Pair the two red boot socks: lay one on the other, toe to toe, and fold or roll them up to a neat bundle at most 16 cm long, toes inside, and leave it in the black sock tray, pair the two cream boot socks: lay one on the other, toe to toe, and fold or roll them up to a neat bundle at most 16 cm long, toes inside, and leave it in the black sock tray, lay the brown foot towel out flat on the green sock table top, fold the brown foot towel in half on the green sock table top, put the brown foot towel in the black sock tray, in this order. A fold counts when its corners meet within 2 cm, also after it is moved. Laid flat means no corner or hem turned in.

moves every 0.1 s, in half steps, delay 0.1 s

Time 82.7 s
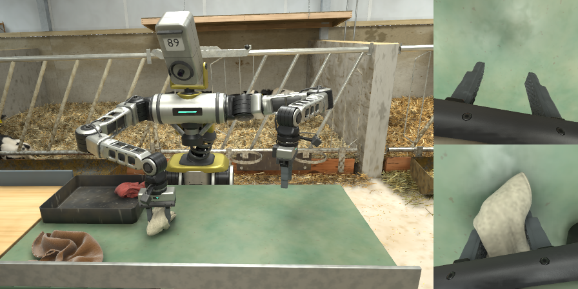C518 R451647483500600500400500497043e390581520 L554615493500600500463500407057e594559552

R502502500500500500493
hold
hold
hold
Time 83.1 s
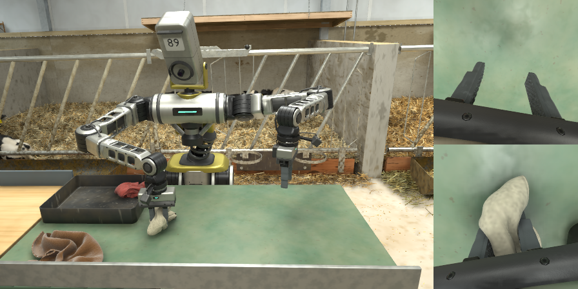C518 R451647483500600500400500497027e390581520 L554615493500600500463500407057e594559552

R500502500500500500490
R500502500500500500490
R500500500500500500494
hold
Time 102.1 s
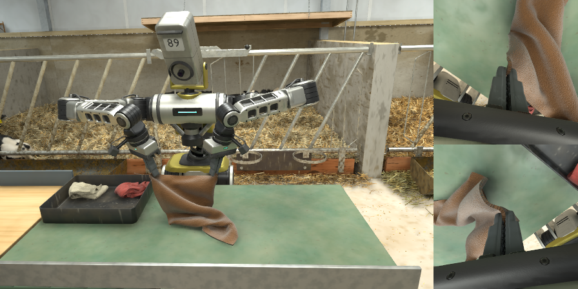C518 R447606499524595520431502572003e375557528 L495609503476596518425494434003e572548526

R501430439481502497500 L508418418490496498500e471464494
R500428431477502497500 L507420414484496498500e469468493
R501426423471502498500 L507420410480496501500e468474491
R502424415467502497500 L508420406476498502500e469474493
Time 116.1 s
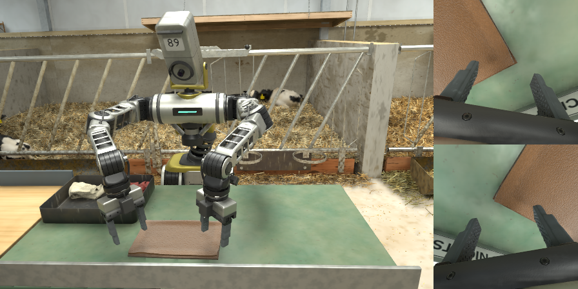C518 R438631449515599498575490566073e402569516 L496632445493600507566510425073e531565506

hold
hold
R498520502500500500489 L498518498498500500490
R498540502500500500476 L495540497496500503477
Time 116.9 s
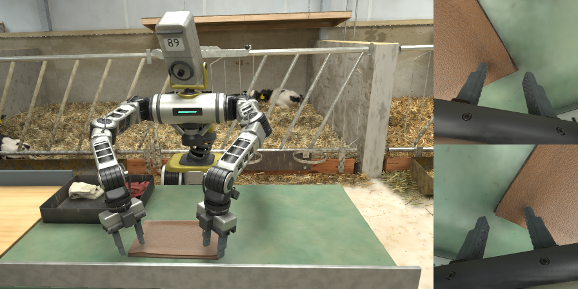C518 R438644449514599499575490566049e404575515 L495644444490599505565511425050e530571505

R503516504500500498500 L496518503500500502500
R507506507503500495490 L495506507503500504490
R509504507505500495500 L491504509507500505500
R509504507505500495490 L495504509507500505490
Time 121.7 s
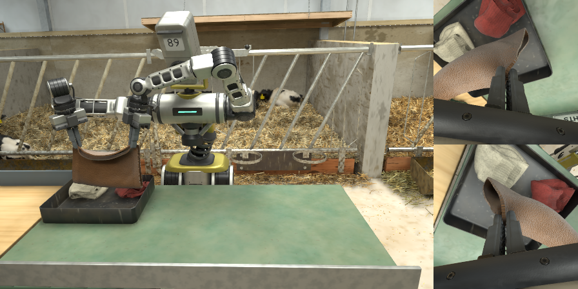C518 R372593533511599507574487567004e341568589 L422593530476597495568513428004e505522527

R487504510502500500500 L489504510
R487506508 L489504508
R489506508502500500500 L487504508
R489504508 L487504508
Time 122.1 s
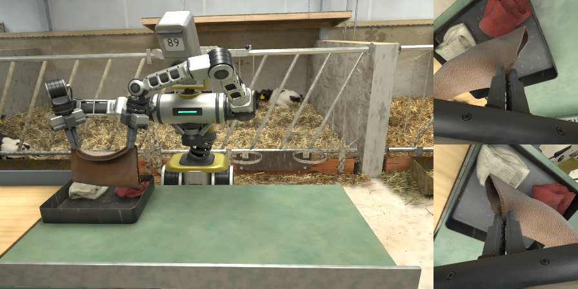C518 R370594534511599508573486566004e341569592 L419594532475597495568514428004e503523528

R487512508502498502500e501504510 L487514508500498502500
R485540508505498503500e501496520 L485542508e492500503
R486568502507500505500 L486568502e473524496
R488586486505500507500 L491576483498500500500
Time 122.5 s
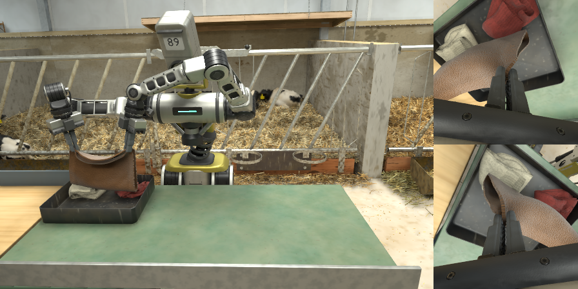C518 R367598536510599510573486567004e341570594 L416600534475597495568514428004e499524529

R491588465501498506500 L496574462494500499500
R497576450495498505500 L499570450492500499500
R497568442493500505500 L497568442490500499500
R499566439493500505500 L497566440490500499500e490554471
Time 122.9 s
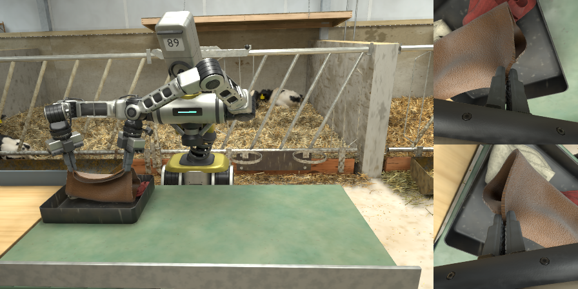C518 R366616528506599509573489567004e341570592 L415616526475597491568511428004e494531526

R499566437491500505500 L499564437490500498500e498574458
R499566439491500505500 L499564437490500498500e502582457
R497566442491500505500 L499564439488500500500e505584463
R497564442492500503500 L497564442490500499500e504582471
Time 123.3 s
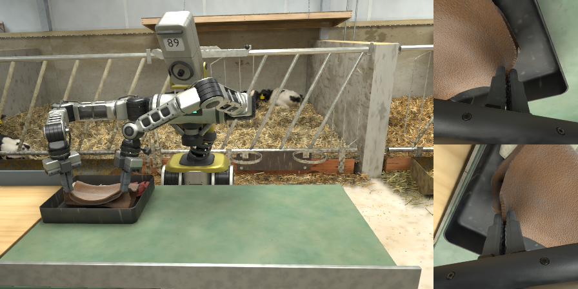C518 R365630515502600504573496568004e341571582 L415630513477596484568504427004e493545518

R498556448492500503500 L498558448492500499500e503580477
R498546460e507518467 L500546462494500499500e504562485
R498530474498500502514 L502532473496500499514
R494514485 L504514483
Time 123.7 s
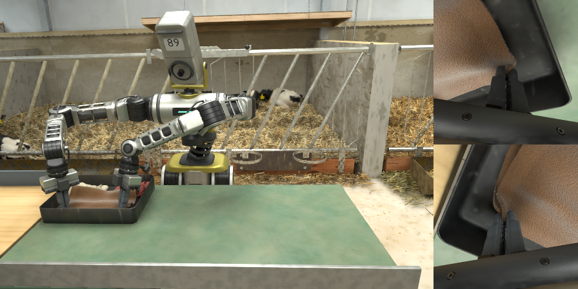C518 R365642505500600500574499568004e343574573 L415642503477595479568500427004e494562513

R490500487498500500529 L506500489500500500529
R491496491 L511496490
R491496491 L509496491
hold
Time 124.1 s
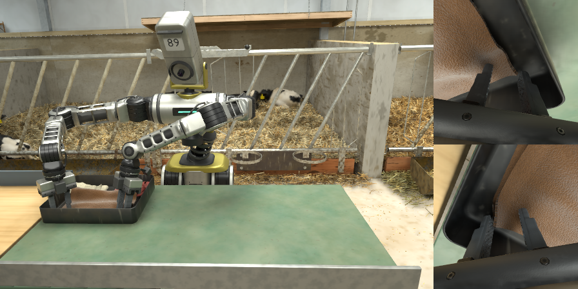C518 R363642502500600500574500568036e343575571 L416642500478595479568500427036e495563513

hold
hold
R500478500 L500478500
R500452500500500500507 L500454500500500500507
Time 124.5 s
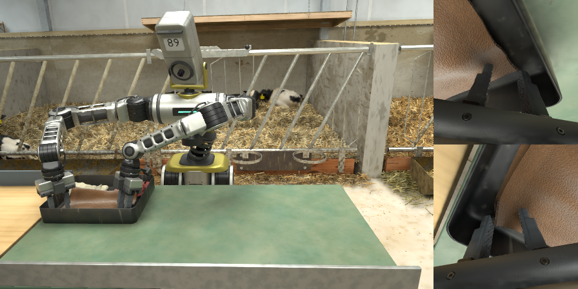C518 R363642502500600500573500568036e343575571 L416642500478595479568500427036e496563512

R500428502 L502428500
R498414502500500500540 L502414502500500500540
R494406503500500500535 L505404503500500500536
R493408505500500500527 L509408507500500500528
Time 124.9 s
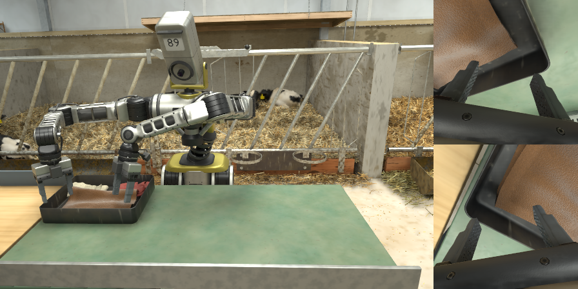C518 R362625502500600499574500568078e343573572 L417626500477595479568500427079e498555512

R491424505 L509424505
R493446505 L507448503
R496474503 L504474501
R500492500
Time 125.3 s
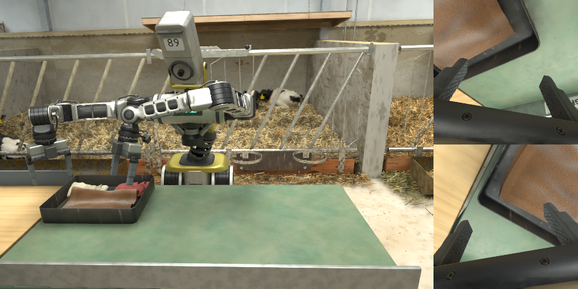C518 R361611503500600499574501568100e343570572 L418611501477595479568500427100e502547513

L500500500
hold
L500502500500498500500
L501504496502492500500
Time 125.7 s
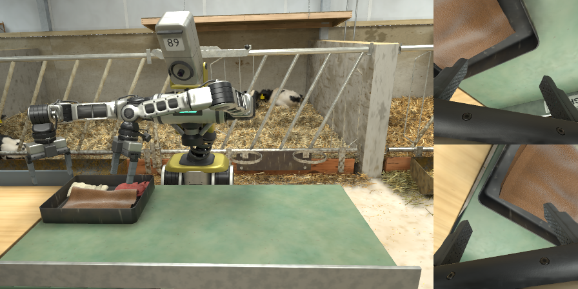C518 R361610503500600500574500568100e343570572 L419611501477595479568500427100e502547514

L505508493506482499500
L508514489510470499500
L510516484512460498500
L513518480512454496500
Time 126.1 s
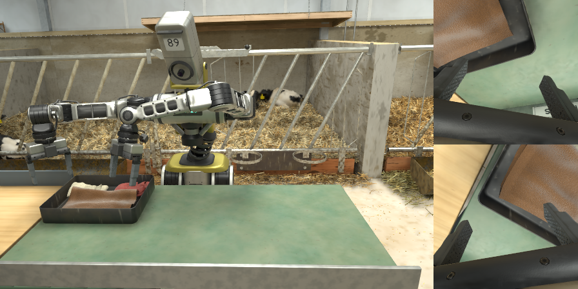C518 R361610503500600500574500568100e343570572 L420613499482596480580503439100e501547514

L515520478512452496500
L513520480512452496500
L513520480514450498500
L513520480514450498500
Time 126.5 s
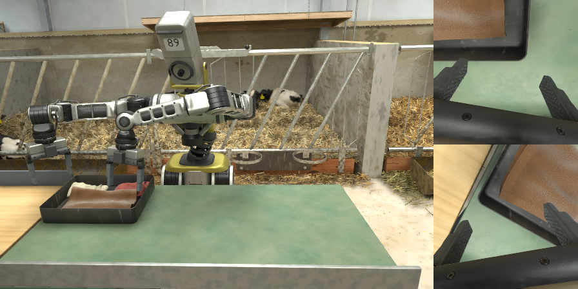C518 R361611503500600500574500568100e343570572 L423617495491598484596505472100e498550514

L513520480514452496500
L513520482514452496500
L513520480512452498500
L513520480512454498500
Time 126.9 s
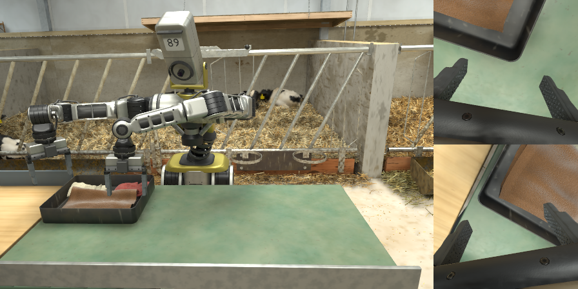C518 R361611503500600500574500568100e343570572 L426621490497600492600504509100e496554514

L512518482512458496500
L508514489508468497500
L507510491504478499500
L505504495502488500500
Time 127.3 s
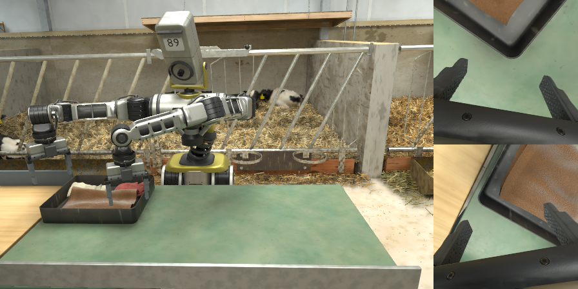C518 R361611503500600500574500568100e343570572 L428625487500600499593500536100e494558514

L502500498502496500500
hold
hold
hold
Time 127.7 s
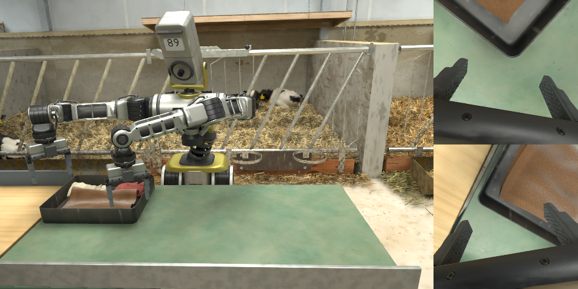C518 R361611503500600500574500568100e343570572 L428625486500600500592500540100e494559514

hold
hold
hold
hold
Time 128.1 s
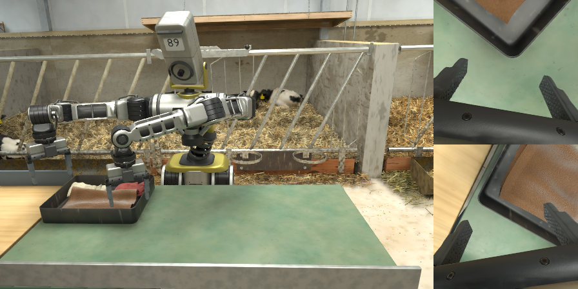C518 R361611503500600500574500568100e343570572 L428625487500600500592500539100e494559514

hold
hold
hold
hold
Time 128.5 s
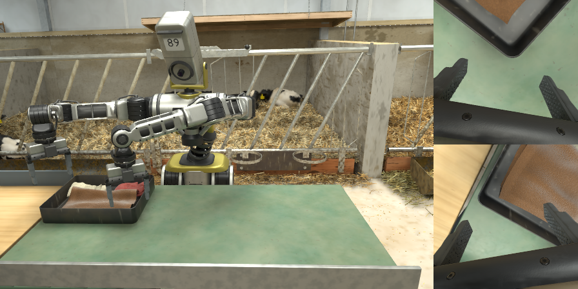C518 R361611503500600500574500568100e343570572 L428625487500600500592500539100e494559514

done
